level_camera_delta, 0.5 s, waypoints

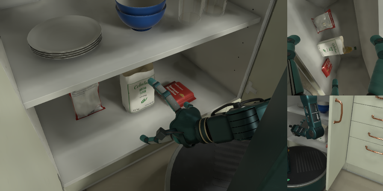R 40 517 482, -55 26 79, 53 -62 58, 148, tips 0 -97 145, 84 49 144, -84 49 144. Camera 739, -1 69 72, 100 2 0

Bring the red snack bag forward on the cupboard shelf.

R500556500t500499500i500500500m500500500
